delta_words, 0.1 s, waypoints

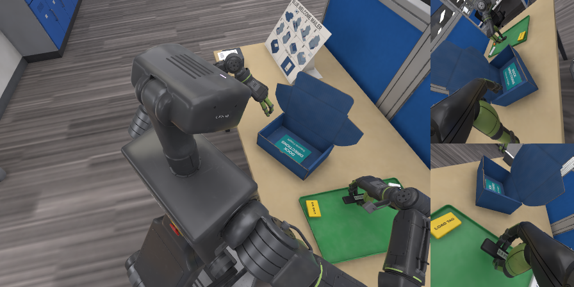R 447 819 329, 0 100 -1, -17 0 98, 23, tips 15 26 124, 24 64 126, 6 64 125, -10 42 57, -22 41 51. L 129 736 714, 13 98 12, -78 3 63, 96, tips 15 12 123, 23 -106 124, 6 -106 125, -10 -40 66, -22 -39 60. Base. Camera 1664, -6 81 58, 100 7 0

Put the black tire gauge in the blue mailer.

R away 1 close 14t501516496i499492498m500492497r501499500l500501499 L down 1 tipaway 0t500500500i500500500m500500500r500500500l501500500 B500500500
